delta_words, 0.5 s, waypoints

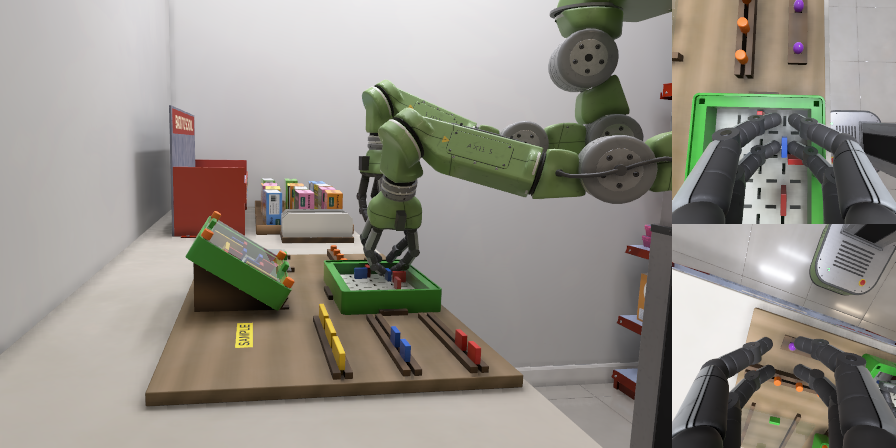R 99 162 1223, 0 100 0, 48 0 -88, 23, tips 18 -20 147, 18 19 146, -18 19 147, -18 -19 147. L 97 218 1000, -7 91 42, 99 0 15, 7, tips 18 12 146, 18 -11 146, -18 -11 146, -18 12 146. Base. Camera 277, 0 15 99, 100 -2 0

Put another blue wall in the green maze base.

R right 1 tipaway 0 open 1t500500500i500500501m500501500r500499500 L left 1 up 14 open 8t500503500i500495501m500497500r500503500 B500500500
